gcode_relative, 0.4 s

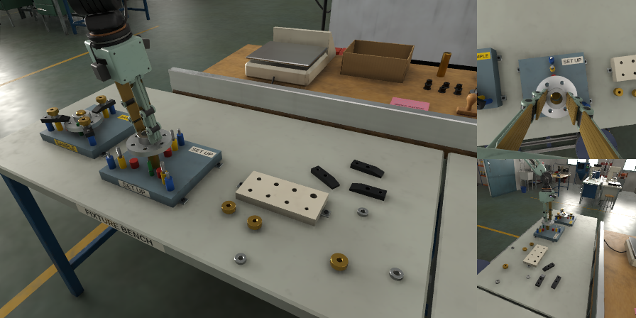R 806 399 149, 12 -3 -99, -25 -97 0, 51. Base. Camera 287 -204 579, 69 43 -58, 50 -86 -5

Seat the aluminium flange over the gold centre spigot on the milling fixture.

G91 G1 X0.4 Y0.8 Z-20.3 A0.0 B0.0 C0.0 S41.5
